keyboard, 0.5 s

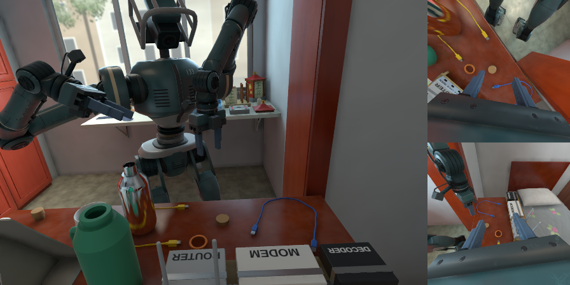R -225 130 539, 89 46 -6, 4 -22 -97, 60. L -33 293 682, -2 100 2, 77 0 63, 60. Base. Camera 533, -2 37 93, 100 6 0

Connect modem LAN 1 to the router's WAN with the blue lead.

R> f47 L> f46
